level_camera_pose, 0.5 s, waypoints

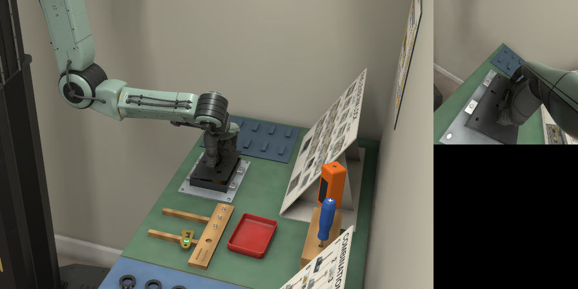R 32 849 1320, 1 100 3, 30 -3 95, 23, tips 23 27 129, 23 84 130, 8 54 76, -13 51 67. Base. Camera 899, 2 52 86, 100 -4 0
R508712580501600503530497595023t500500500i500500500m500500500r500500500 B500500500

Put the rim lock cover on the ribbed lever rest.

R514709595501600502530498595008t500509497i501492497 B500500499
